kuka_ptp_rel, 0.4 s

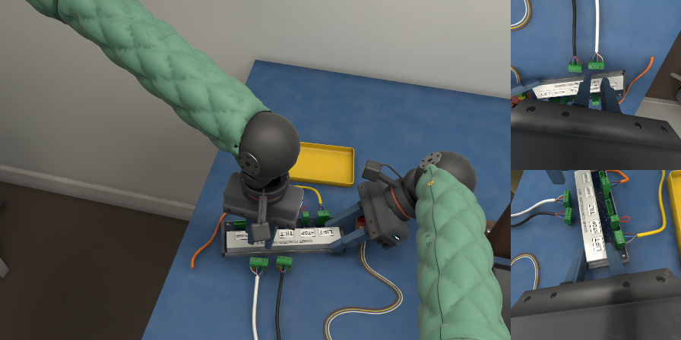R joints 99 2 -115 56 -25 93 66, 822 178 29, -67 27 -69, 36 93 0, 34. L joints 124 45 -124 116 109 -72 109, 686 200 75, -3 -3 -100, -75 66 0, 18. Torso joints 475. Camera 496 -177 728, 28 59 -75, 91 -42 1

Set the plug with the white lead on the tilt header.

R: GRIP(1.0)
L: PTP_REL {A1 -0.46, A2 0.34, A3 -1.12, A4 -0.43, A5 2.18, A6 2.37, A7 7.42}
